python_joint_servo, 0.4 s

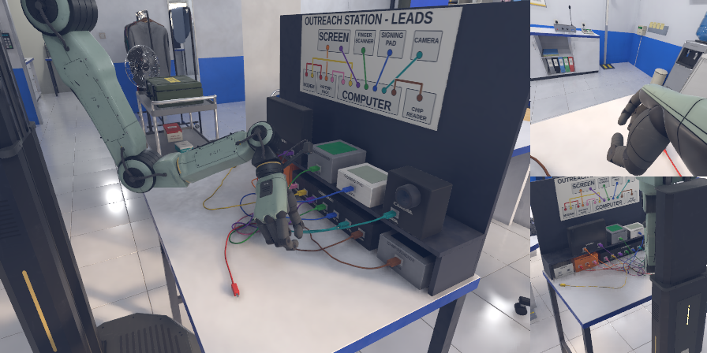R joints 29 12 101 -43 -95 102, 476 -395 117, 33 -31 -89, -68 -73 1, 7, tips 22 37 129, 24 76 130, 8 52 89, -14 48 80. Torso joints 691. Camera 172 -937 566, 35 84 -42, 92 -39 -1
arm.servo_j([0.514, 0.206, 1.760, -0.744, -1.649, 1.781])
arm.gripper.move(0.007)
arm.move_thumb(0.022, 0.037, 0.129)
arm.move_index(0.024, 0.076, 0.130)
arm.move_middle(0.008, 0.052, 0.089)
arm.move_ring(-0.014, 0.048, 0.080)
torso.move(0.691)

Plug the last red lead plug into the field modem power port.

arm.servo_j([0.498, 0.129, 1.769, -0.811, -1.808, 2.037])
arm.gripper.move(0.008)
arm.move_thumb(0.021, 0.037, 0.129)
arm.move_index(0.024, 0.075, 0.130)
arm.move_ring(-0.014, 0.048, 0.079)
